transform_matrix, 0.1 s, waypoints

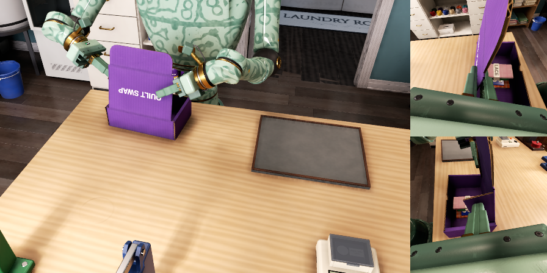R 422 -158 1031, 28 83 -49, 95 -15 28, 0. L 474 9 1021, -1 -87 -49, -95 16 -27, 7. Base. Camera 1326 295 1588, -76 -15 -63, -20 98 1
right matrix: -0.158 0.948 0.277 0.422 0.539 -0.152 0.828 -0.158 0.827 0.281 -0.487 1.031; gripper: 0.000
left matrix: -0.315 -0.949 -0.010 0.474 -0.466 0.164 -0.870 0.009 0.827 -0.269 -0.494 1.021; gripper: 0.007
base: 0.000 0.000 0.000

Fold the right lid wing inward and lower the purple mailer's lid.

right matrix: -0.333 0.864 0.376 0.406 0.565 -0.136 0.814 -0.154 0.755 0.484 -0.443 1.018
left matrix: -0.491 -0.867 0.089 0.457 -0.429 0.151 -0.891 0.010 0.758 -0.475 -0.446 1.013; gripper: 0.000
base: 0.001 0.000 0.000
